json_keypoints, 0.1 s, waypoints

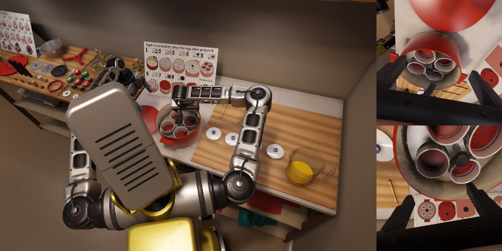R 519 -114 153, 38 -6 -92, 15 99 0, 90. L 582 75 203, -15 -33 -93, 92 -40 0, 110. Base. Camera -163 -129 964, 59 2 -81, -12 -99 -12
{"right": {"points": [472.8, -106.7, 263.8, 510.4, -168.1, 153.1, 527.3, -59.1, 153.3]}, "left": {"points": [600.2, 115.3, 314.5, 642.0, 49.1, 202.7, 522.9, 101.1, 203.0]}, "base": [0.0, 0.0, 0.000]}

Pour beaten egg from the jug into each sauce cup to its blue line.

{"right": {"points": [432.4, -159.5, 271.5, 445.4, -226.6, 158.5, 491.0, -126.1, 157.9]}, "left": {"points": [603.7, 104.3, 310.1, 644.1, 35.8, 199.2, 526.3, 90.8, 198.5]}}
